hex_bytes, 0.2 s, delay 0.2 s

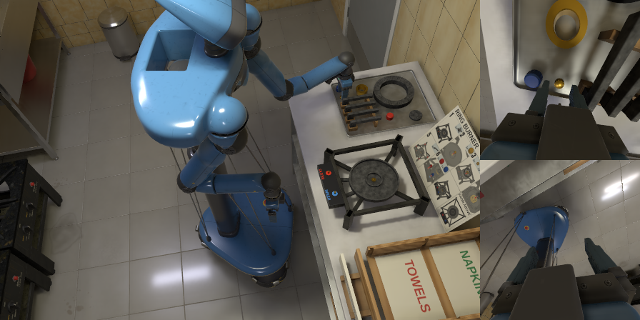R -55 1643 819, 0 100 0, -13 0 -99, 94. L 305 1674 1443, 0 100 0, 20 0 -98, 42. Base. Camera 1716, -10 83 54, 99 12 0

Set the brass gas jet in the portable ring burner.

8008008008008008000007F67FD85A8008008008E7800800800
